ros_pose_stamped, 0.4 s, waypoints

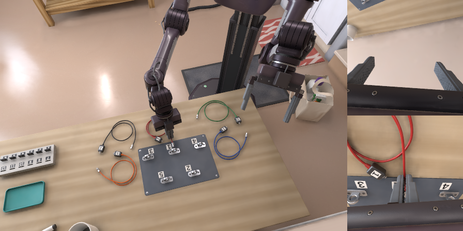R 655 -12 31, 16 22 -96, -80 60 0, 3. L 584 281 357, 70 9 -71, -25 96 -12, 110. Camera 995 268 908, -42 -31 -85, -53 85 -5
right_pose: {position: {x: 0.6550, y: -0.0122, z: 0.0309}, orientation: {x: -0.444, y: 0.885, z: 0.063, w: 0.124}}
right_gripper: {position: 0.0031}
left_pose: {position: {x: 0.5841, y: 0.2809, z: 0.3571}, orientation: {x: -0.141, y: 0.913, z: -0.007, w: 0.382}}
left_gripper: {position: 0.1100}

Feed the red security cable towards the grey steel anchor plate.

right_pose: {position: {x: 0.6555, y: -0.0114, z: 0.0310}, orientation: {x: -0.444, y: 0.885, z: 0.063, w: 0.124}}
right_gripper: {position: 0.0004}
left_pose: {position: {x: 0.5843, y: 0.2812, z: 0.3515}, orientation: {x: -0.141, y: 0.913, z: -0.007, w: 0.382}}
